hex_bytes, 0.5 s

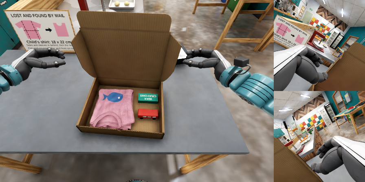R 188 314 397, -85 28 45, 47 0 88, 31, tips 15 24 125, 21 70 126, 4 69 125. L -275 312 393, 89 27 36, 38 0 -93, 31, tips 15 -24 124, 21 -69 125, 4 -70 125. Base. Head 0 52. Camera 558, 0 79 62, 100 0 0

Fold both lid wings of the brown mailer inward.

80A89882D8FC8067B6AD38008008008008008008008008007FE7157EE70282A842AE2800800800800800800800800800800800800800800
